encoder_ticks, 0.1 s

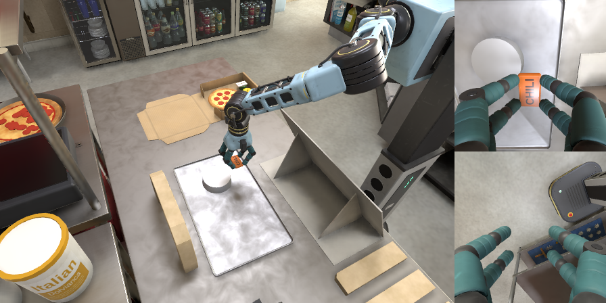R joints 78 63 -94 124 77 -81 -88, 381 -216 162, 1 0 -100, -87 50 0, 46, tips 19 -31 131, 19 31 131, -19 31 131, -19 -31 131. L joints 76 132 -113 96 97 -56 46, 90 641 111, 0 0 -100, -8 -100 0, 24, tips 18 19 130, 19 -21 131, -19 -20 131, -19 20 130. Torso joints 840. Base. Camera -441 944 811, 61 -31 -73, -45 -89 0
2939,2767,977,3460,2926,1128,1044,46,19,-31,131,19,31,131,-19,31,131,-19,-31,131,2908,3545,767,3146,3152,1412,2574,24,18,19,130,19,-21,131,-19,-20,131,-19,20,130,840,0,0,2048

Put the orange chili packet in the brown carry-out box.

2939,2768,977,3460,2926,1129,1044,46,19,-32,131,19,30,131,-19,31,131,-19,-30,131,2896,3443,875,3115,3157,1324,2498,9,18,7,126,19,-1,124,-19,-2,124,-19,3,124,840,0,0,2048
